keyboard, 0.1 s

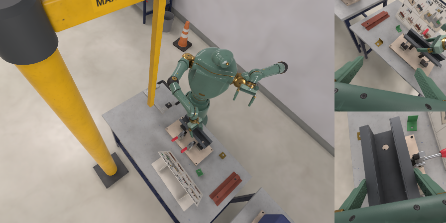R 401 1384 572, 34 85 -41, -77 1 -63, 94. L 695 1154 736, -26 73 -63, -94 -5 32, 110. Base. Camera 1566, 11 88 47, 99 -12 0

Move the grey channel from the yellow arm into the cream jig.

R> d2 f4 w1 x10
